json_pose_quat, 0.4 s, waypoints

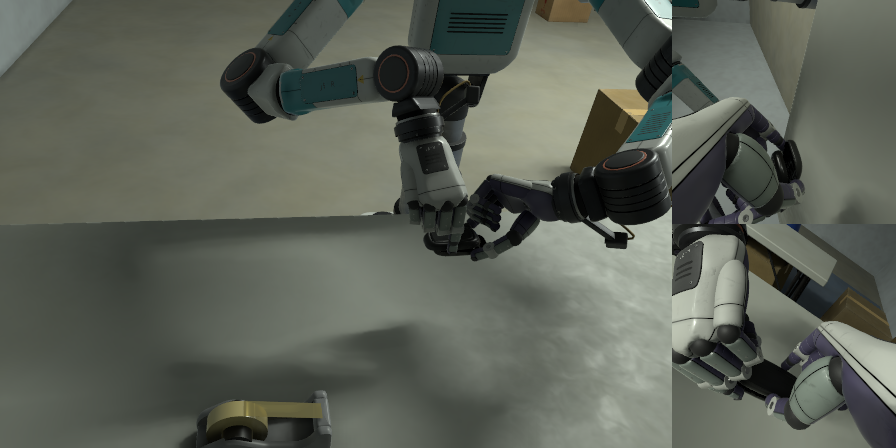R 531 -170 131, -4 18 -98, 100 6 -3, 12, tips 14 27 122, 15 78 123, 7 32 73, -8 29 66, -17 31 58. L 525 -127 110, 11 -72 -68, 99 14 0, 19, tips 12 -17 121, 15 -69 123, 7 -33 77, -8 -29 68, -17 -31 61. Camera 1108 -426 583, -79 14 -59, 13 99 6
{"right": {"position": [0.531, -0.170, 0.131], "rotation": [0.076, -0.683, -0.724, -0.052], "gripper": 0.012, "thumb": [0.014, 0.027, 0.122], "index": [0.015, 0.078, 0.123], "middle": [0.007, 0.032, 0.073], "ring": [-0.008, 0.029, 0.066], "little": [-0.017, 0.031, 0.058]}, "left": {"position": [0.525, -0.127, 0.110], "rotation": [0.302, 0.601, 0.693, -0.260], "gripper": 0.019, "thumb": [0.012, -0.017, 0.121], "index": [0.015, -0.069, 0.123], "middle": [0.007, -0.033, 0.077], "ring": [-0.008, -0.029, 0.068], "little": [-0.017, -0.031, 0.061]}}

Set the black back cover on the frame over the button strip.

{"right": {"position": [0.529, -0.156, 0.127], "gripper": 0.000, "thumb": [0.015, 0.030, 0.121], "index": [0.016, 0.075, 0.123], "middle": [0.007, 0.033, 0.076], "ring": [-0.008, 0.029, 0.068], "little": [-0.017, 0.031, 0.062]}, "left": {"position": [0.524, -0.126, 0.111], "gripper": 0.004, "thumb": [0.013, -0.023, 0.121], "index": [0.016, -0.064, 0.123], "middle": [0.007, -0.033, 0.076], "ring": [-0.008, -0.029, 0.067]}}
